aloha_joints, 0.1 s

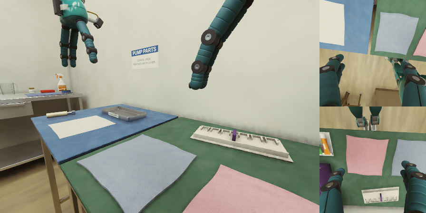R joints 103 28 -57 97 98 -105 3, 369 45 239, 0 0 -100, 0 100 0, 126, tips 0 -75 146, 12 74 147, -12 74 147. L joints -15 120 35 93 -61 95 -75, 367 463 291, 0 -1 -100, -1 -100 1, 126, tips 0 75 145, 12 -74 147, -12 -74 147. Torso joints 479. Base. Head 35 12. Camera 184 55 237, 80 57 -20, 58 -81 0
[-0.269, 2.090, 0.617, 1.625, -1.061, 1.664, -1.309, 1.00, 0.000, 0.075, 0.145, 0.012, -0.074, 0.147, -0.012, -0.074, 0.147, 1.802, 0.484, -1.003, 1.692, 1.719, -1.841, 0.047, 1.00, 0.000, -0.075, 0.146, 0.012, 0.074, 0.147, -0.012, 0.074, 0.147, 0.479, 0.000, 0.000, 0.000, 0.618, 0.204]

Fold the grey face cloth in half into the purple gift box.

[-0.268, 2.090, 0.617, 1.626, -1.061, 1.665, -1.308, 1.00, 0.000, 0.075, 0.145, 0.012, -0.074, 0.147, -0.012, -0.074, 0.147, 1.801, 0.485, -1.002, 1.693, 1.719, -1.841, 0.048, 1.00, 0.000, -0.075, 0.146, 0.012, 0.074, 0.147, -0.012, 0.074, 0.147, 0.479, 0.005, 0.020, 0.018, 0.618, 0.204]
